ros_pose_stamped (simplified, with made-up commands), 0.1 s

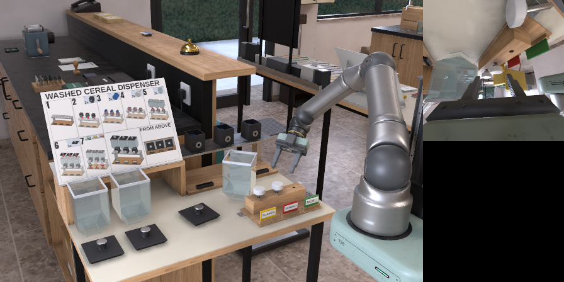R 19 -452 119, 67 39 -63, -53 84 -4, 58. Base. Camera 922 714 809, -43 -82 -38, -88 47 0
pose: {position: {x: 0.0195, y: -0.4520, z: 0.1194}, orientation: {x: -0.260, y: 0.864, z: 0.101, w: 0.418}}
gripper: {position: 0.0582}
base: {forward: 0.0000, left: 0.0000, turn_left: 0.000}

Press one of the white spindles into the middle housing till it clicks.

pose: {position: {x: 0.0204, y: -0.4443, z: 0.1148}, orientation: {x: -0.237, y: 0.858, z: 0.120, w: 0.440}}
